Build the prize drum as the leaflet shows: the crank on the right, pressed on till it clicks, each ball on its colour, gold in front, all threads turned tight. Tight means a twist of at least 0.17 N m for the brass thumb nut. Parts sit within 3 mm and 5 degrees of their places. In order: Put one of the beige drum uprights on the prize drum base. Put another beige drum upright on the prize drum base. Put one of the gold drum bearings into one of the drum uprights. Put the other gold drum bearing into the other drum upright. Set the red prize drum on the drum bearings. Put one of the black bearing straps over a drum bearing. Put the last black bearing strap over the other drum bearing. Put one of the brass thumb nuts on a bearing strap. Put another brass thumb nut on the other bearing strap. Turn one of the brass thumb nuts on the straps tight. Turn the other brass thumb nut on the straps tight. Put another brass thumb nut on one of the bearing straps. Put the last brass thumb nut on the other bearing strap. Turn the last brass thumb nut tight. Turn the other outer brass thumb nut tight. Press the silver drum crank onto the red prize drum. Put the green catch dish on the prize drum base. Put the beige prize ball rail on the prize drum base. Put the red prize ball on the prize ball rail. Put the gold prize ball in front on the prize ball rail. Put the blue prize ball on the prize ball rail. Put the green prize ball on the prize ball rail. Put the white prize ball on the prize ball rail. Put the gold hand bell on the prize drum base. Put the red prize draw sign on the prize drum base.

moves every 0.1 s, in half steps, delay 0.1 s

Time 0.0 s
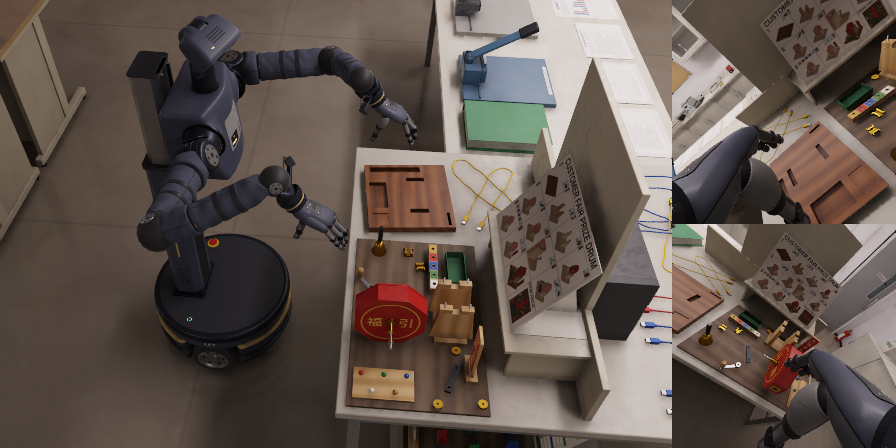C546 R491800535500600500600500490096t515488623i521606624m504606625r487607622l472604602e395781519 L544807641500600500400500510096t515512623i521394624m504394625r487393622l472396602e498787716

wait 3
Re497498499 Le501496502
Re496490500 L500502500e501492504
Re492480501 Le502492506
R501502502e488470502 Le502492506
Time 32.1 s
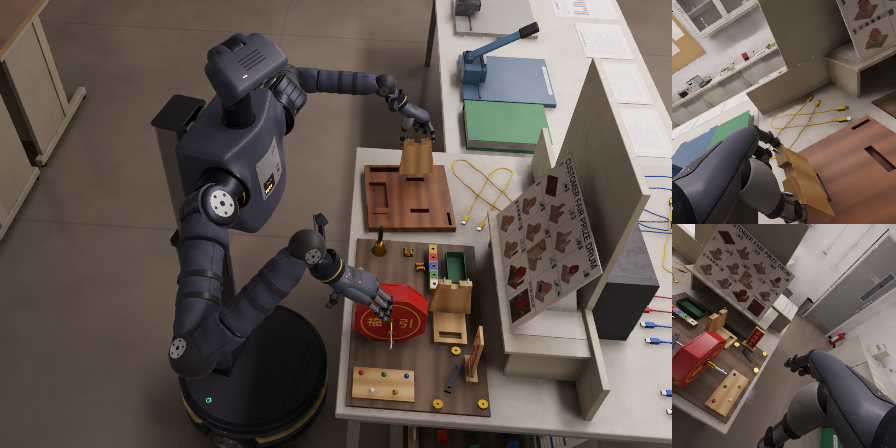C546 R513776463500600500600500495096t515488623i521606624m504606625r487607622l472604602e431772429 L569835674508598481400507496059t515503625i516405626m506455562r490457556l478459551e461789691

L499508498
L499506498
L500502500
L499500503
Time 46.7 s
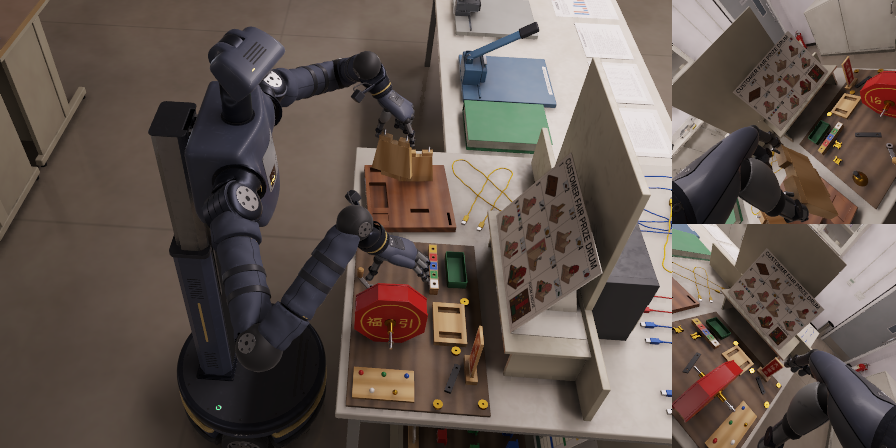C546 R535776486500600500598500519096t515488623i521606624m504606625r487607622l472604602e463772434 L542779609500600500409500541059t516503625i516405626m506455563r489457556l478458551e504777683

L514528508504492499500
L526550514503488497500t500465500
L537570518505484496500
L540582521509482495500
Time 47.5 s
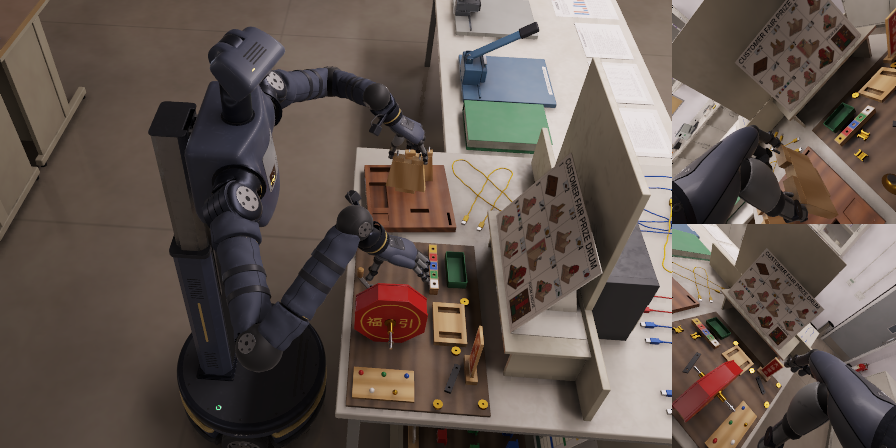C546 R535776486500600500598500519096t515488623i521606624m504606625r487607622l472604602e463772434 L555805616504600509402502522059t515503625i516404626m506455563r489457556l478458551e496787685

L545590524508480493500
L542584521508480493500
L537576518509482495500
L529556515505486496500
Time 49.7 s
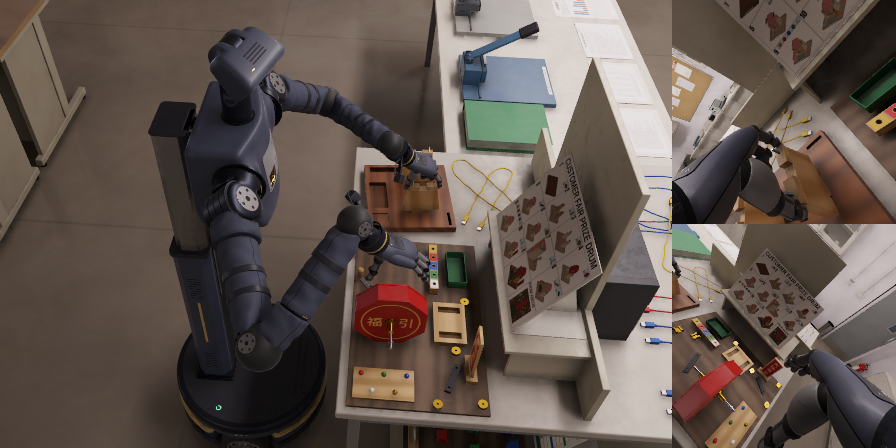C546 R535776486500600500598500519096t515488623i521606624m504606625r487607622l472604602e463772434 L569837623507597522400507499059t515503625i516404626m506455563r489457556l478458551e494799678

L493498494
L494500496e504496500
hold
L497502503496500500500
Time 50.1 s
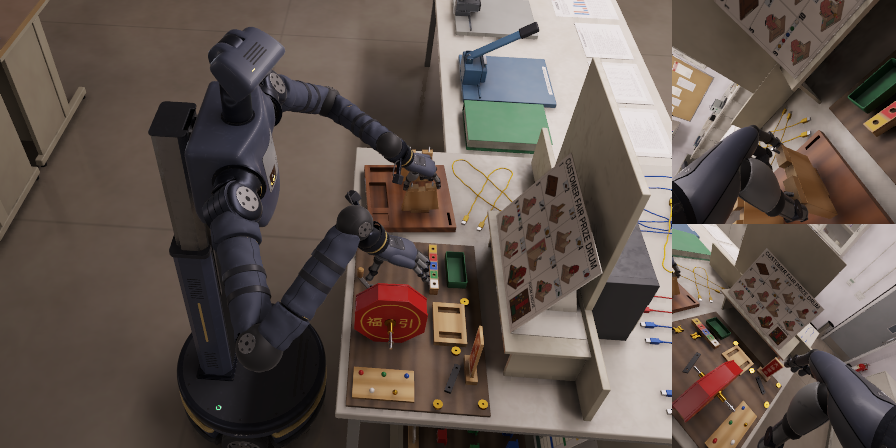C546 R535776486500600500598500519096t515488623i521606624m504606625r487607622l472604602e463772434 L569837623507597522400508499059t515503625i516404626m506455563r489457556l478458551e494799678

L498504511490500502500
L499502520488500502500
L503502520488500502500
L507504519487500505500
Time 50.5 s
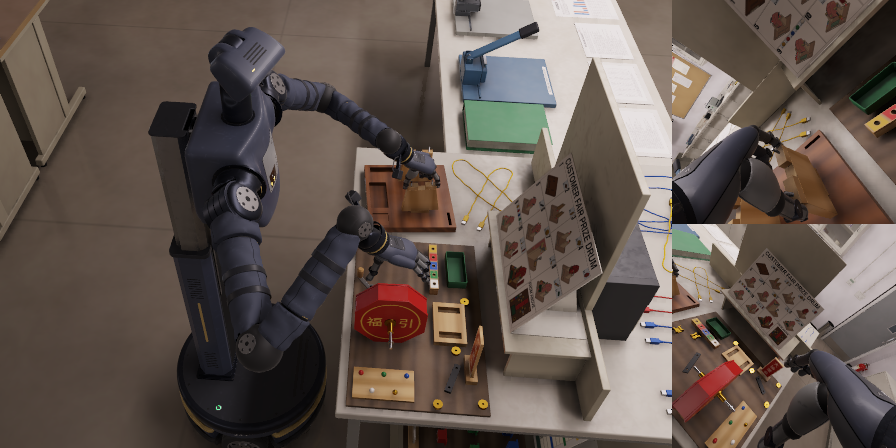C546 R535776486500600500598500519096t515488623i521606624m504606625r487607622l472604602e463772434 L569838625507599516400507499059t515503625i516404626m506455563r489457556l478458551e491798681

L510506520486500509500
L512504521486500509500
L510504515489500506500
L506506511493500505500
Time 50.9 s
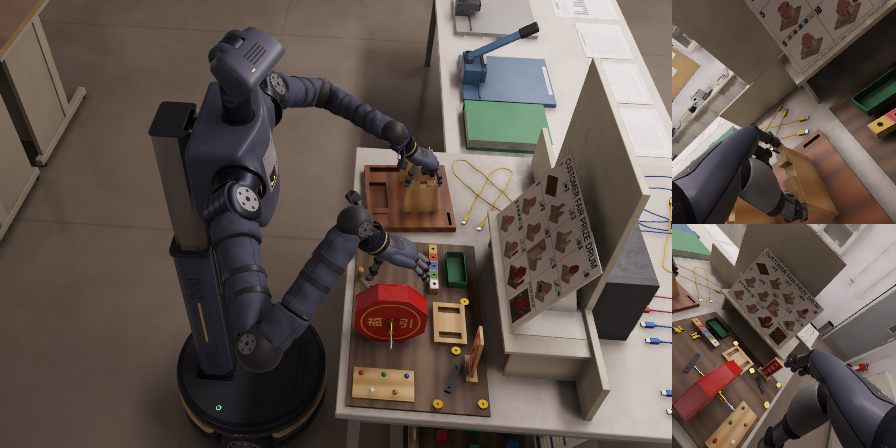C546 R535776486500600500598500519096t515488623i521606624m504606625r487607622l472604602e463772434 L571839629502600506400502499059t515503625i516404626m506455563r489457556l478458551e489796684

L504506505
hold
L499502498
hold
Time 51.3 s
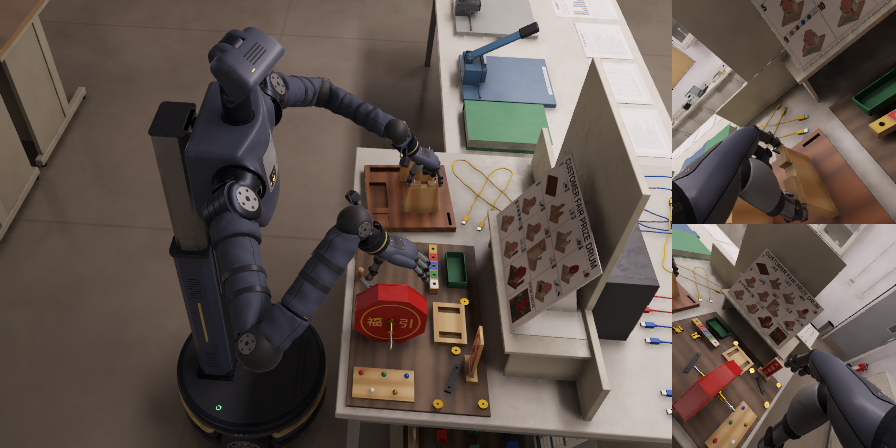C546 R535776486500600500598500519096t515488623i521606624m504606625r487607622l472604602e463772434 L571841630500600504400500499059t515503625i516405626m506455563r489457556l478458551e489796685

hold
L500500500
Lt502474501i501527500
Lt501491501i500509501
Lt500501500i500499500
Lt500502500i500498500
Lt500502500i500497500
Lt500503500i500497500
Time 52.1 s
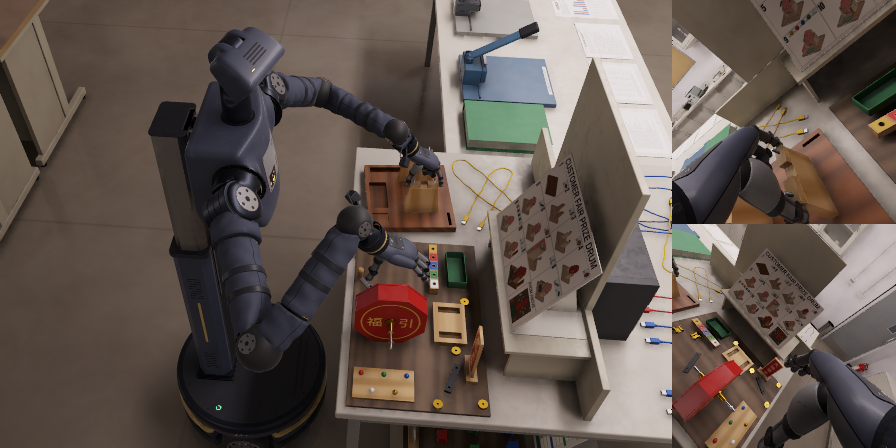C546 R535776486500600500598500519096t515488623i521606624m504606625r487607622l472604602e463772434 L571841630500600504400500499064t516507624i516401625m506455563r489457556l478458551e489796685

Lt500505498i500493498m500501505r500502504l500502504
Lt500504499m500502507r500501503l500501503
Li500497499m500502508r500502507l501502506
Lm500500506r500500504l501500503
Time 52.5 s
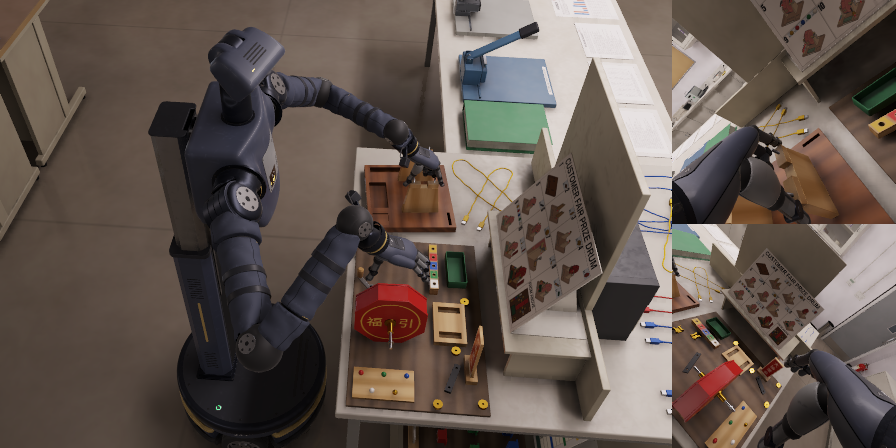C546 R535776486500600500598500519096t515488623i521606624m504606625r487607622l472604602e463772434 L571841630500600504400500499069t516511623i515397625m506457570r490459560l478460554e489796684

Lr500500504l500500503
Lm500499502r500500502l500500502
Lr500500502
Lm500500501
Lr500500501l501500501
Lr500501501
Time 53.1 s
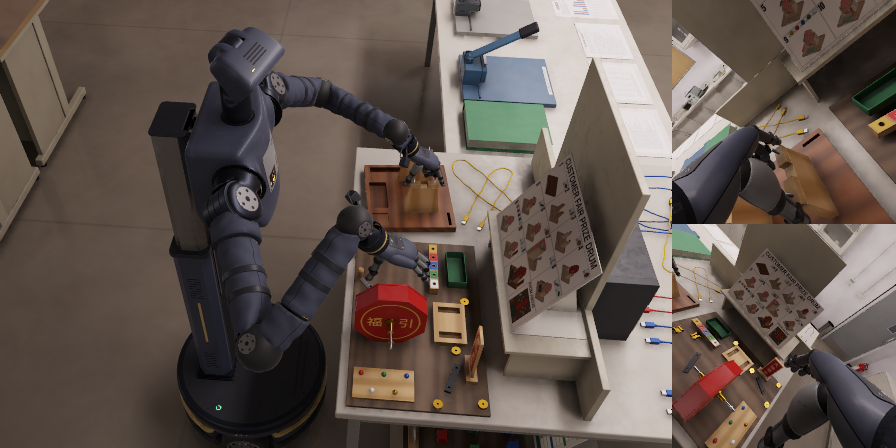C546 R535776486500600500598500519096t515488623i521606624m504606625r487607622l472604602e463772434 L571841630500600504400500499071t515512623i515395624m506456574r490459565l479460559e489796684

hold
Lr500501501l500501501
L500490500
L500478500
L500462500
L500450500
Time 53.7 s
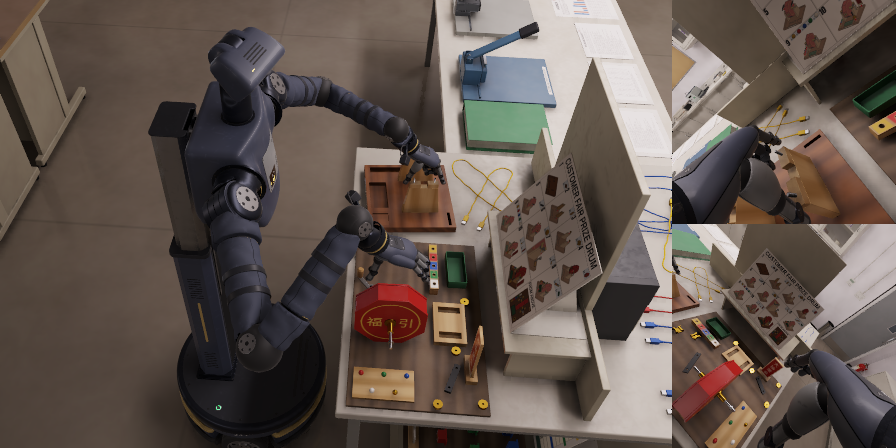C546 R535776486500600500598500519096t515488623i521606624m504606625r487607622l472604602e463772434 L571838630500600504400500499071t515512623i515395624m506456574r490460566l478461560e489795685

L499452503
L498464501
L500482500
hold
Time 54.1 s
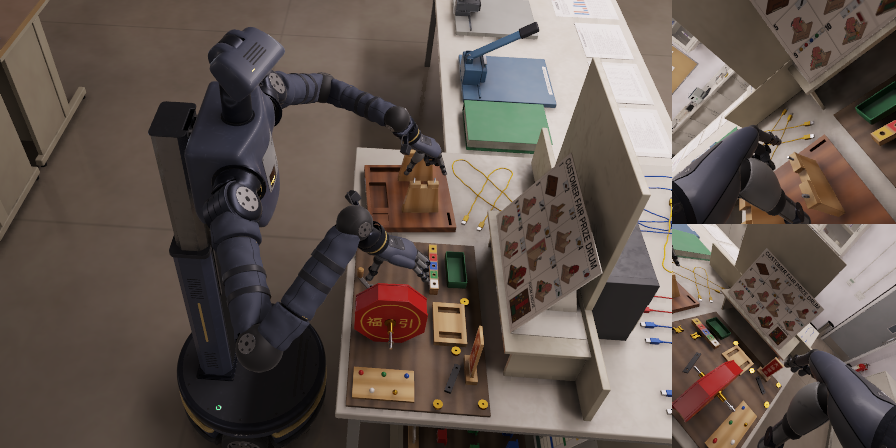C546 R535776486500600500598500519096t515488623i521606624m504606625r487607622l472604602e463772434 L571828630500600504400500499071t516512623i515395624m506456574r490460566l478461560e490792686

hold
hold
L499498496500506500500t500492501i500508501
L497498491500512500500t500489501i500511501
L494498485500520500500t499487501i499512501
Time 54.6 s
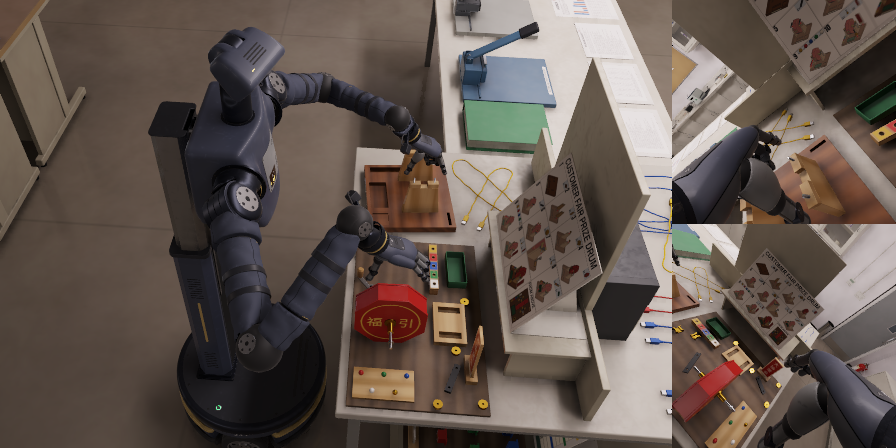C546 R535776486500600500598500519096t515488623i521606624m504606625r487607622l472604602e463772434 L571828629500600504400500501069t516510624i515397625m506456574r490460566l478461560e491792686

L492498479498530501500t499488500i499513500
L493496475498534501500t500488500i500513500
L492496473498536501500t500488500i500512500e500486506
L490498474498538501500t500488500i500512500
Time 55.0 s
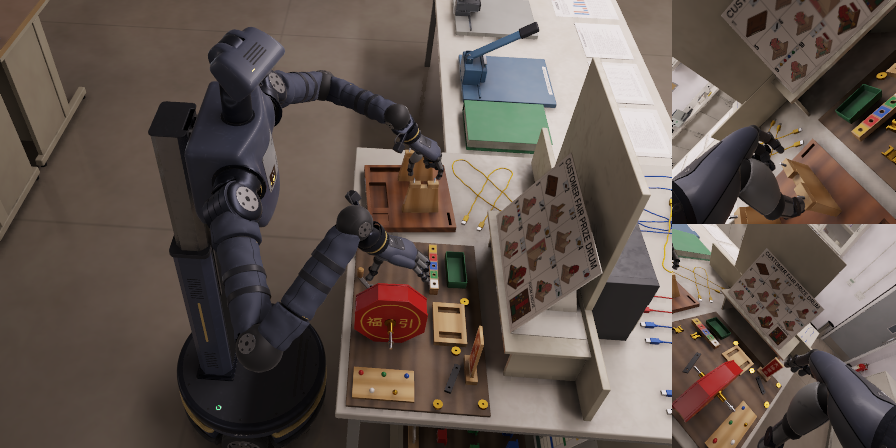C546 R535776486500600500598500519096t515488623i521606624m504606625r487607622l472604602e463772434 L570828625501600503402500521043t515494624i515415625m506456574r490460566l478461560e490790687

L491498476500538500500t500489500i500505500
L491500476500536500500t500497500i500505500
L493504475498536501500t500498500
L495510474498536501500t500501500i500501500
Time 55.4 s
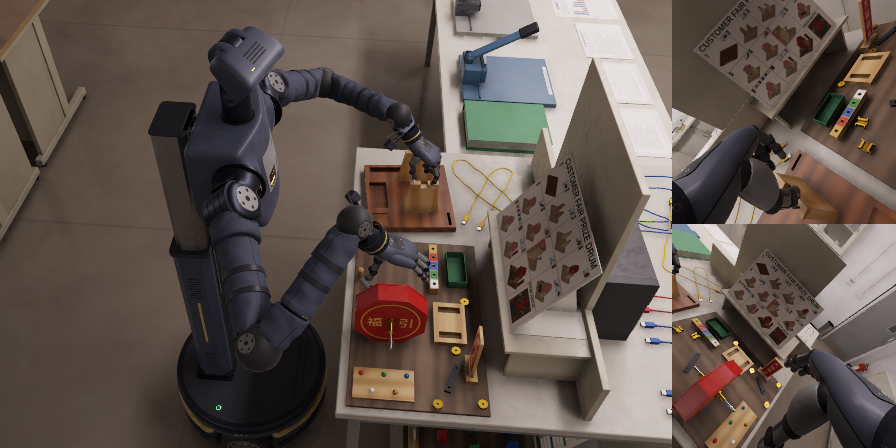C546 R535776486500600500598500519096t515488623i521606624m504606625r487607622l472604602e463771434 L568827619501600503412500548026t515481625i515424625m506456574r490460566l478461560e491788687

L495514476498538501500t501487498i502513498m500500499r500500499l501500499
L496518478498538501500t500498500i500501500m499500500r501500500l501500500
L496520478498536501500t501487498i501512498m500500499r500500499l501500499
L496520478500536500500t500505501i499494501m500500501r500500501l500500501
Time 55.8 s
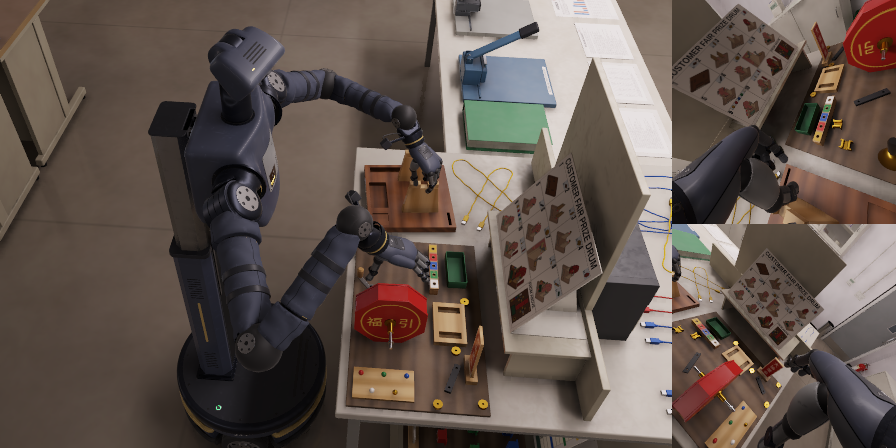C546 R535776486500600500598500519096t515488623i521606624m504606625r487607622l472604602e463771434 L567830614501600502429500571016t515475624i516433625m506456574r490460566l479461559e493789686

L498520477500538500500
L497520475498538501500t499507501
L495524474498536501500
L495534468500536500500l500500499
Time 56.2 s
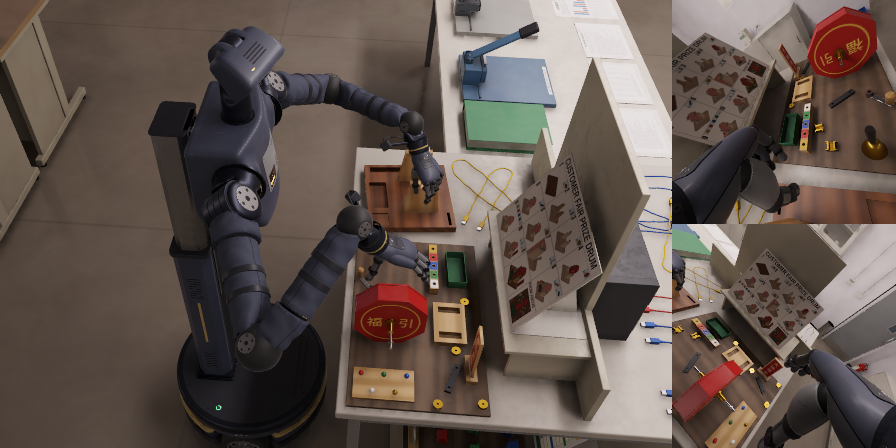C546 R535776486500600500598500519096t515488623i521606624m504606625r487607622l472604602e463771434 L566835609501600501452500588022t515479625i515427625m506456574r490460566l479461560e496791682

L493542458500538500500
L491552448501538502500
L489562442501536502500
L489562440500534500500
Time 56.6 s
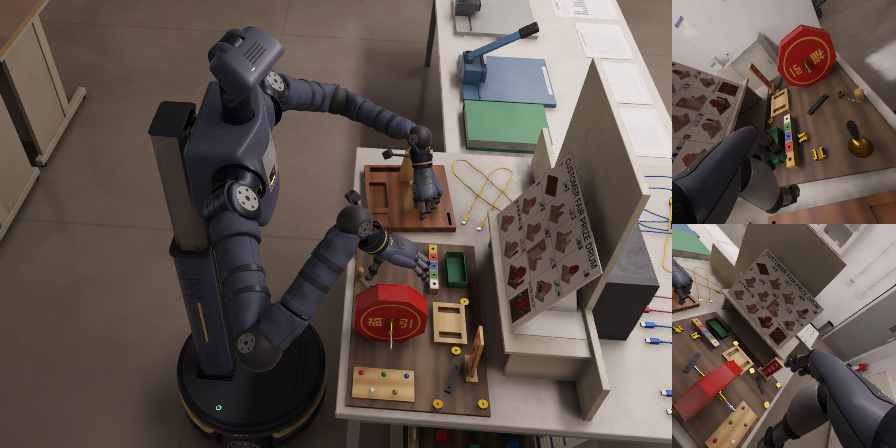C546 R535776487500600500598500519096t515488623i521606624m504606625r487607622l472604602e463771434 L565844600501600500479500598023t515480625i515427625m506456574r490460566l478461559e502796674

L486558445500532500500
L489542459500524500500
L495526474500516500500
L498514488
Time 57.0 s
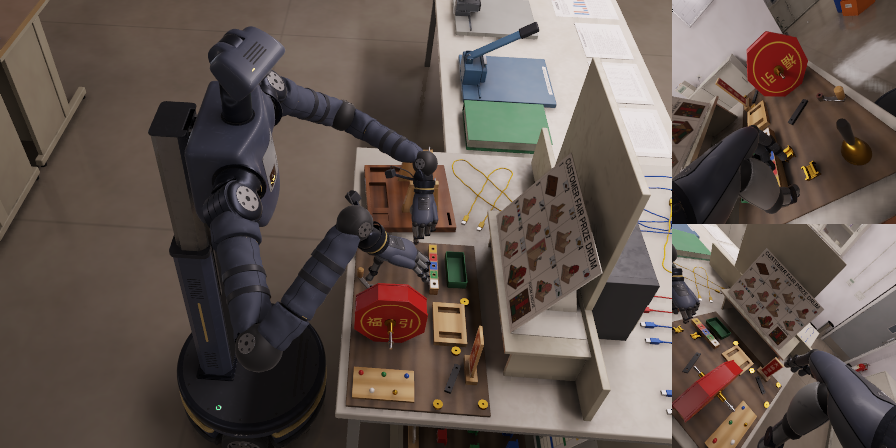C546 R535776486500600500598500519096t515488623i521606624m504606625r487607622l472604602e463771434 L562856588500600500502500600023t515480625i515427625m506456574r490460566l478461559e506802662

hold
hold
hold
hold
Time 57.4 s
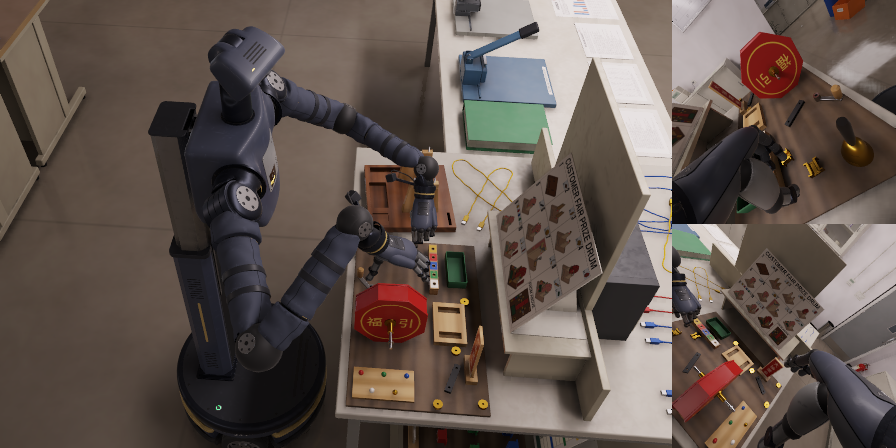C546 R535776486500600500598500519096t515488623i521606624m504606625r487607622l472604602e463771434 L562858586500600500506500600023t515480625i515427625m506456574r490460566l478461559e507802660

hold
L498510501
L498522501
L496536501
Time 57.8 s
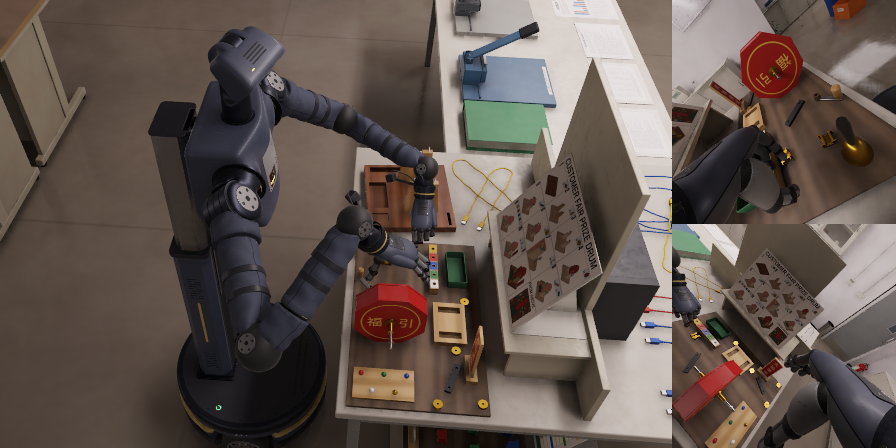C546 R535776486500600500598500519096t515488623i521606624m504606625r487607622l472604602e463771434 L562859586500600500506500600023t515480625i515427625m506456574r490460566l478461559e507803660

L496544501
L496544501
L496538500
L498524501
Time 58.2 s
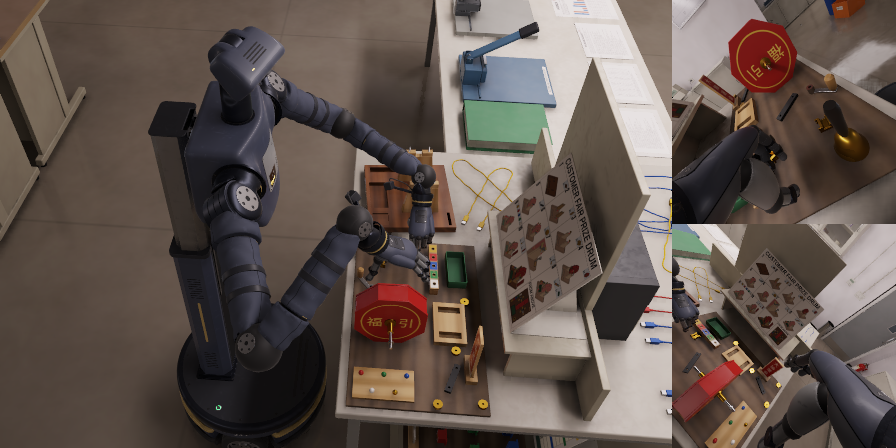C546 R535776486500600500598500519096t515488623i521606624m504606625r487607622l472604602e463771434 L561868587500600500506500600023t515480625i515427625m506456574r490460566l478461559e505806658

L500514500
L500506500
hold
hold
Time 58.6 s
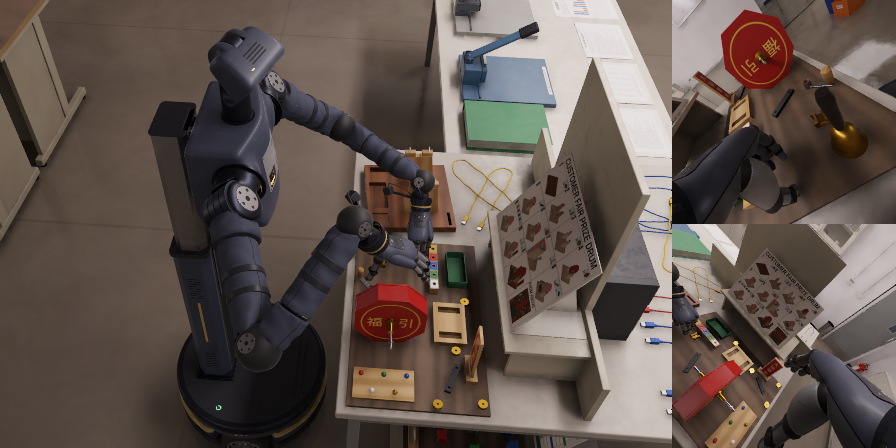C546 R535776486500600500598500519096t515488623i521606624m504606625r487607622l472604602e463771434 L561872587500600500506500600023t515480625i515427625m506456574r490460566l478461559e504807657

L500486500e505490509
L500470500
L501454502
L500446500
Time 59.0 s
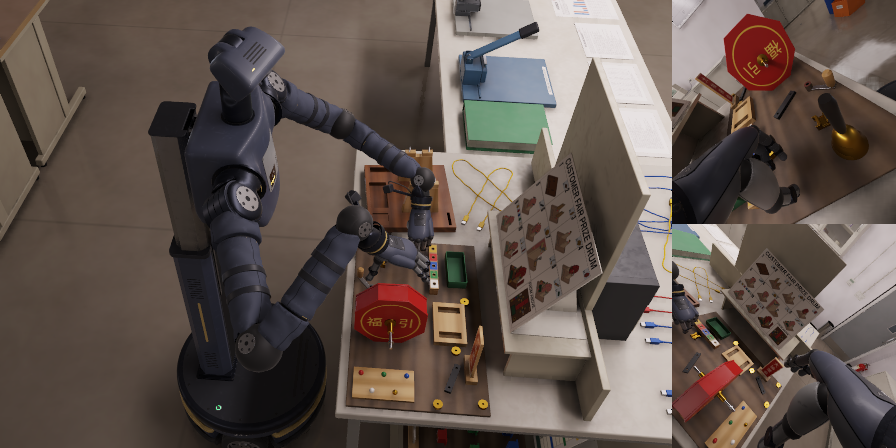C546 R535776486500600500598500519096t515488623i521606624m504606625r487607622l472604602e463772434 L561869587500600500506500600023t515480625i515427625m506456574r490460566l478461559e505805658

L500452500
L500466500
L500480500
hold
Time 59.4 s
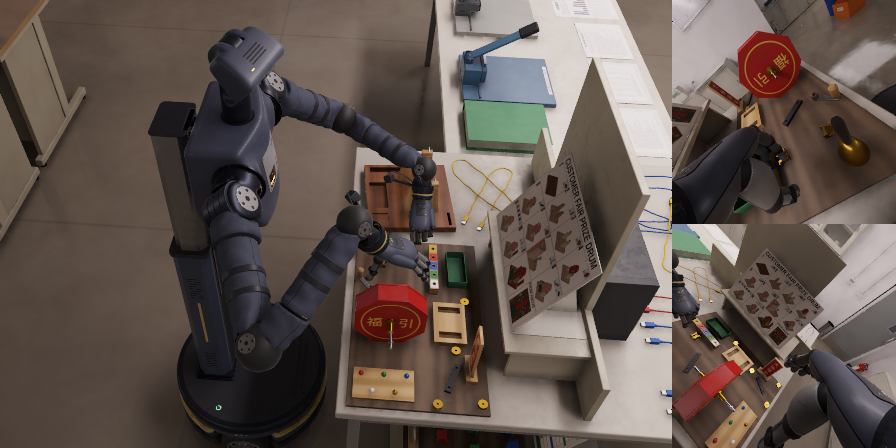C546 R535776486500600500598500519096t515488623i521606624m504606625r487607622l472604602e463772434 L561859587500600500506500600023t515480625i515427625m506456574r490460566l478461559e506802661

hold
hold
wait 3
L487500494500502500500
L474500486500506500500
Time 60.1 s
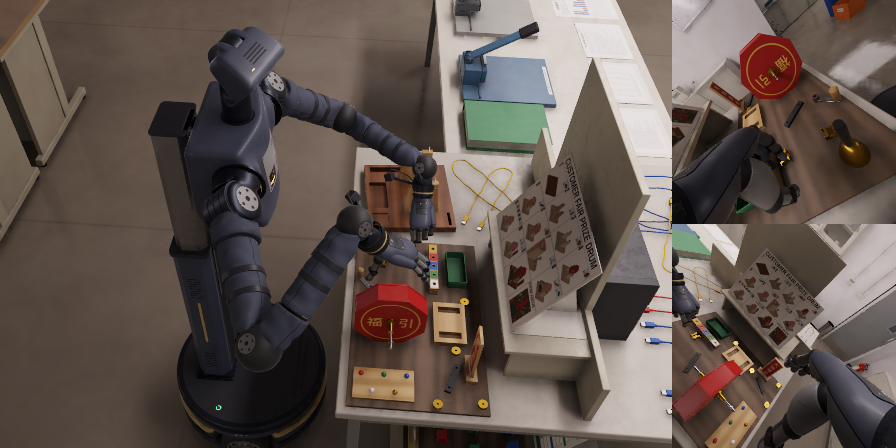C546 R535776486500600500598500519096t515488623i521606624m504606625r487607622l472604602e463772434 L561858587500600500506500600023t515480625i515427625m506456574r490460566l478461559e506802661

L453500477500512500500
L437500468498516501500
L431502464498516501500
L434502465500516500500
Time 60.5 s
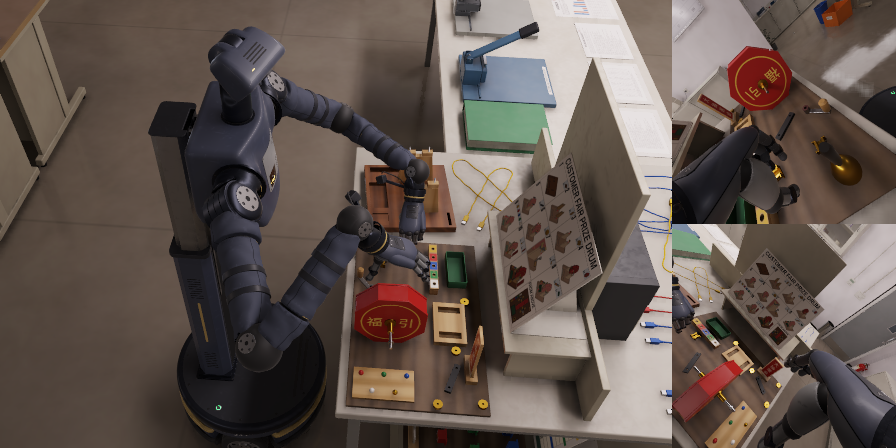C546 R535776486500600500598500519096t515488623i521606624m504606625r487607622l472604602e463772434 L551858582500600500514500599023t515480625i515427625m506456574r490460566l478461559e504804662

L450500474500514500500
L466500483501510502500
L482500492
hold
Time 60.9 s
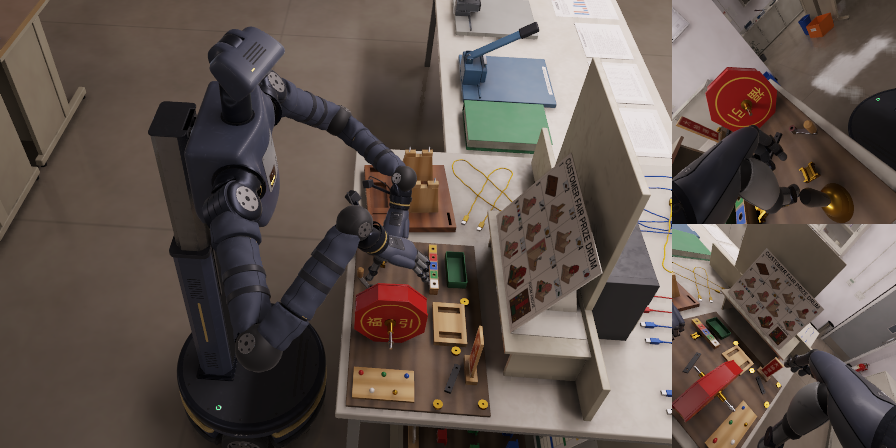C546 R535776486500600500598500519096t515488623i521606624m504606625r487607622l472604602e463772434 L540858576500600500524500597023t515480625i515427625m506456574r490460566l478461559e503806662

hold
hold
L500510500
L500522500
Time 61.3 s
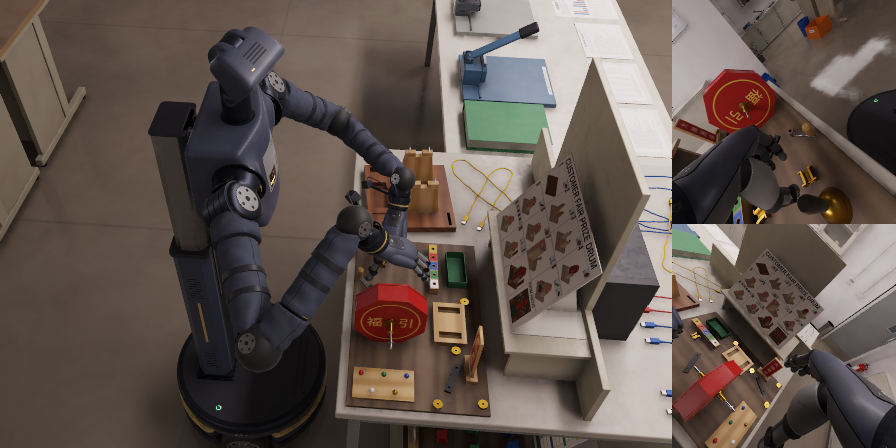C546 R535776486500600500598500519096t515488623i521606624m504606625r487607622l472604602e463772434 L539858575500600500524500597023t515480625i515427625m506456574r490460566l478461559e503806662

L497536499
L497544499499502498500
L497546499
L500538500
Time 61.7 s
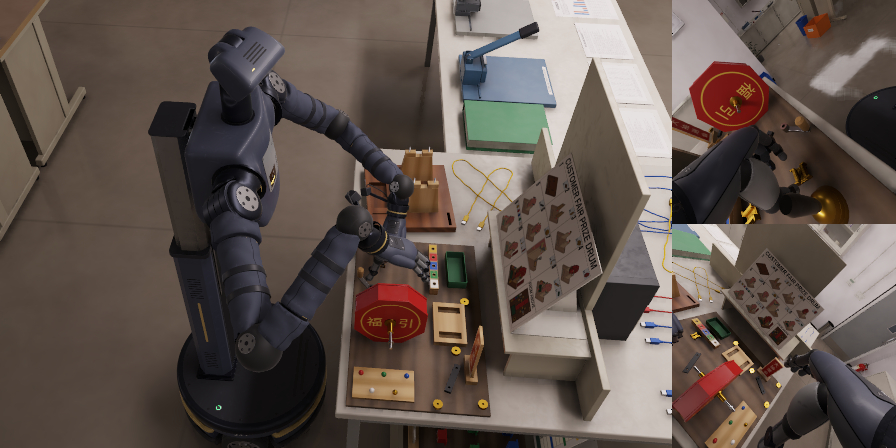C546 R535776486500600500598500519096t515488623i521606624m504606625r487607622l472604602e463772434 L539867575500600500525500597023t515480625i515427625m506456574r490460566l478461559e501808660

L500526500
L498514501
hold
L500500500
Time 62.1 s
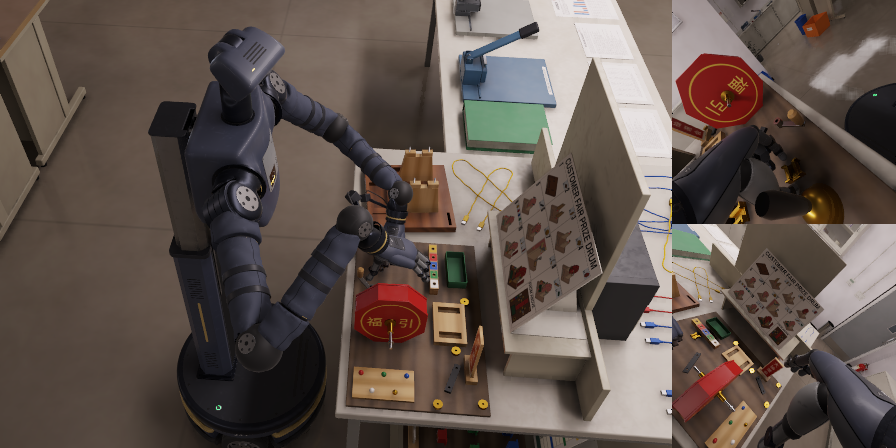C546 R535776486500600500598500519096t515488623i521606624m504606625r487607622l472604602e463772434 L539872575500600500525500597023t515480625i515427625m506456574r490460566l478461559e500810659

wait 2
Lt500494500i500505500
hold
Lt500494500i500506500
Lt500495500i500506500
Lt500495500i500506500
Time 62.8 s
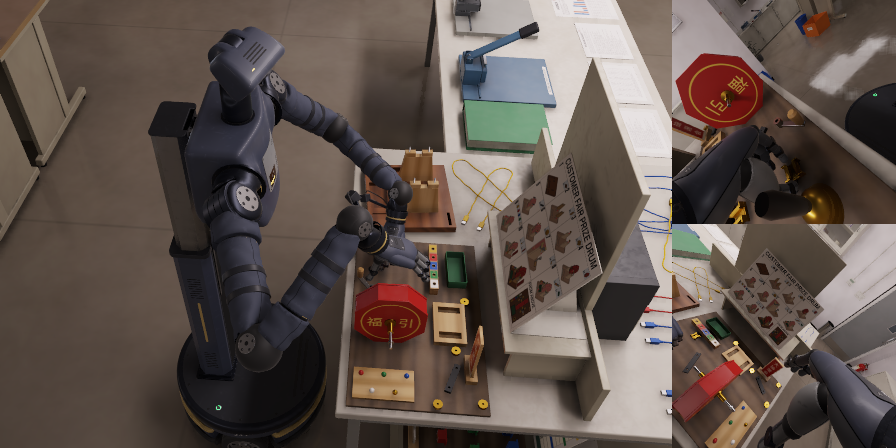C546 R535776486500600500598500519096t515488623i521606624m504606625r487607622l472604602e463772434 L539872575500600500525500597015t515474625i515431626m506456574r490460566l478461559e500810659

Lt500495500i500506500
Lt500499499i500502499
Lt501494498i501507498m500500499r500500499
Lt501489497i502511497m500500497r500500497l501499498
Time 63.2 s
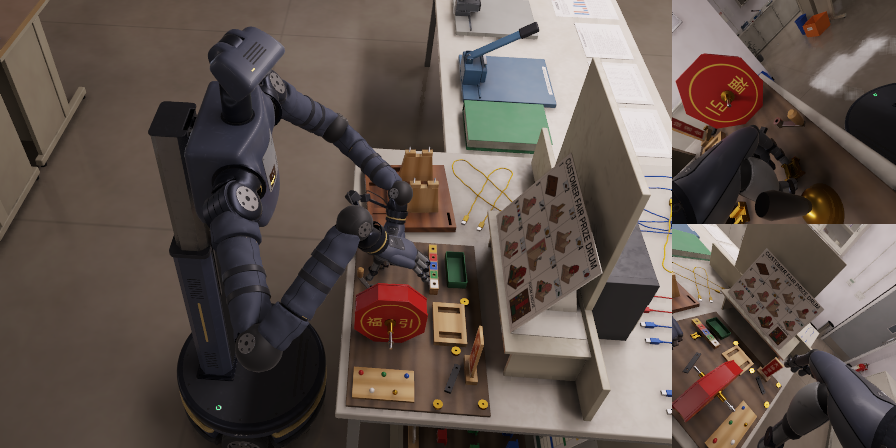C546 R535776486500600500598500519096t515488623i521606624m504606625r487607622l472604602e463772434 L539872575500600500525500597011t515472625i515435626m506456574r490460566l478461559e500810659

Lt501486496i502513496
L500500500m500500497r500500497l501499497
Lt501486496m500500497r500500497
Lm500500497r500500497l500500498
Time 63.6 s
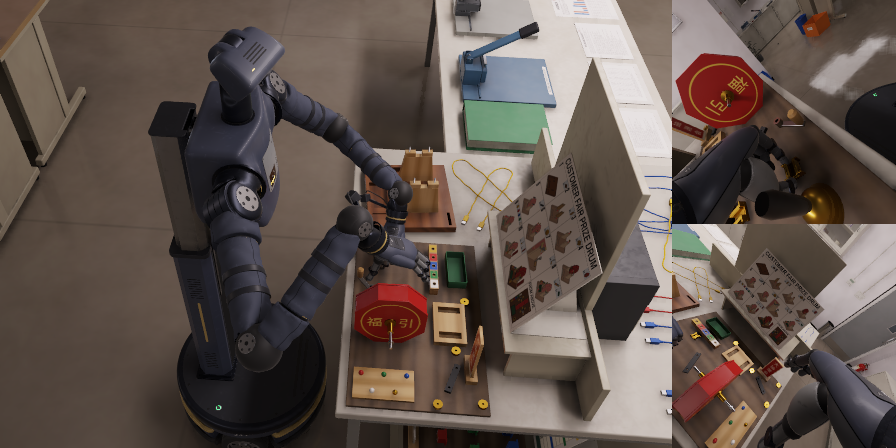C546 R535776486500600500598500519096t515488623i521606624m504606625r487607622l472604602e463772434 L539872575500600500525500597009t515471624i516437625m506456571r490460564l479460557e500810659

Lm500500497r500500497l500500498
hold
L500496500m500500497r500499497l500499498
L500492500e508492504
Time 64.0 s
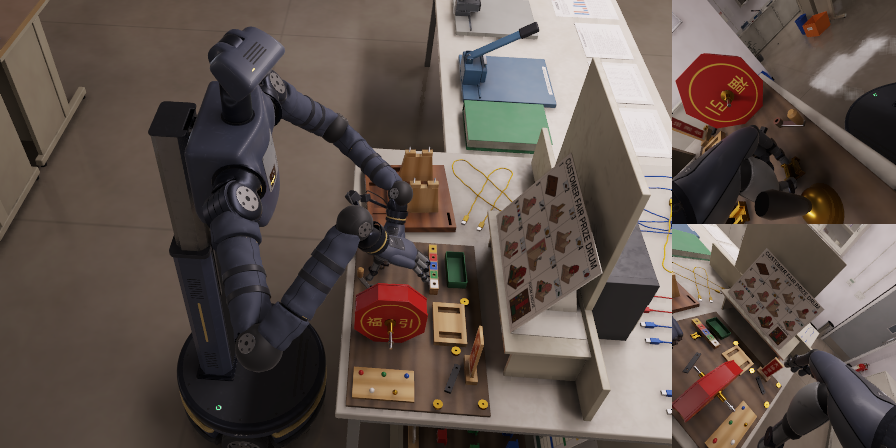C546 R535776486500600500598500519096t515488623i521606624m504606625r487607622l472604602e463772434 L539872575500600500525500597009t515470624i516437625m507456568r490460560l479460554e500810659

L501476502m500500497r500499497l500499498
L501456502
L508436504500502500500m500499497r500499498l500499498
L520420508503502501500
